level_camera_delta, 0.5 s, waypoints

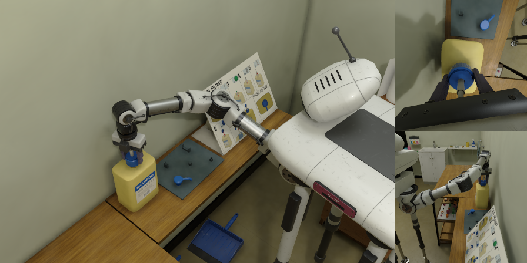R -246 1154 1072, 2 100 2, 93 -1 -37, 53. Base. Camera 1377, 0 69 72, 100 1 0

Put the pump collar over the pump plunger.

R500501501501554503515 B500500500
